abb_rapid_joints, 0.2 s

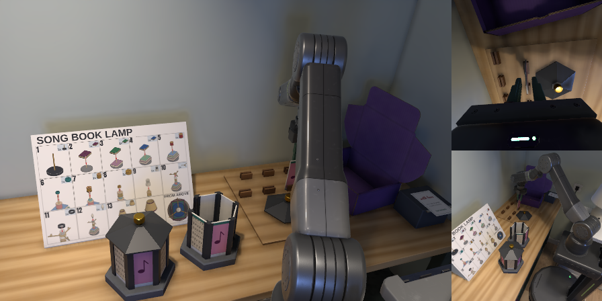R joints 22 62 55 1 61 -112, 648 -309 931, 3 0 -100, -100 1 -3, 21. Torso joints 540. Base. Camera -328 352 1633, 79 -33 -52, -34 -94 8
MoveAbsJ [22.3,62.1,55.4,0.6,61.0,-111.8], vmax, fine, tool0;
g_MoveTo 21.0;
Set_torso [540.2];
Set_base [0.0,0.0,0.0];

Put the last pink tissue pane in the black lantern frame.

MoveAbsJ [22.4,63.0,55.7,1.2,59.3,-112.2], vmax, fine, tool0;
g_MoveTo 18.0;
